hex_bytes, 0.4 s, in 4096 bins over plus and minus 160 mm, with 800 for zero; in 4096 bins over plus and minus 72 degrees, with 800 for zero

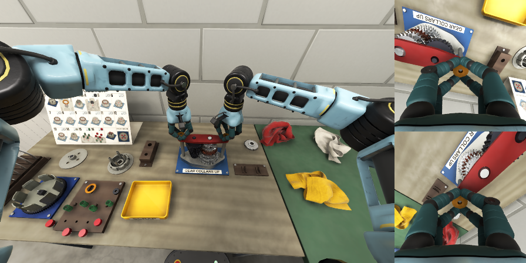R 115 380 361, 0 100 0, -63 0 78, 0, tips 20 -6 130, 19 7 130, -19 6 130, -19 -7 130. L -65 379 368, -1 100 0, -98 -1 -22, 0, tips 20 6 130, 19 -6 130, -19 -7 131, -19 7 130. Base. Head -2 45. Camera 561, 0 70 71, 100 0 0

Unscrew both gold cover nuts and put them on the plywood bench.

8057F27847FD8017D8FFF8008008008008008008008008008008008008047FD7848007FA7DBFFF800800800800800800800800800800800800800800800800800
